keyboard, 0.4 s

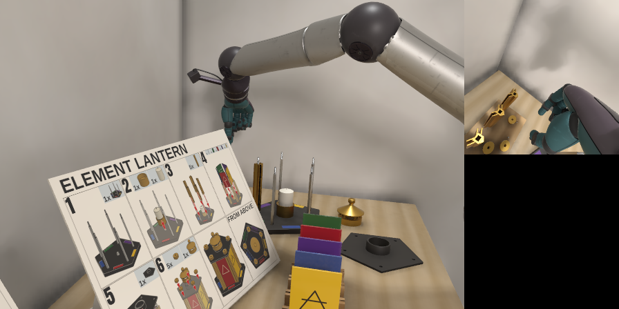R 2 268 1140, -4 100 0, 14 1 99, 17, tips 15 25 124, 16 69 126, 6 44 74, -10 40 66, -21 39 59. Base. Camera 1255, 1 26 97, 100 -3 0

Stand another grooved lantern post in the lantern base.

> a41 f8 w40 q14 j7 x1
